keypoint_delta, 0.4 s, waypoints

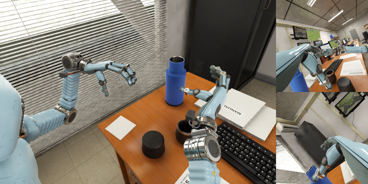R 183 328 469, -44 0 90, 87 -26 43, 108, tips 16 23 126, 25 155 127, 7 155 127, -11 156 122, -28 156 103. L -110 360 503, 39 81 -43, -83 51 22, 108, tips 16 -23 126, 25 -155 127, 7 -155 127, -11 -156 122, -28 -156 103. Camera 618, -5 61 79, 100 9 0

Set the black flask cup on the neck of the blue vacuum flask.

R530558602475504457454516498 L589539431459506580441555491
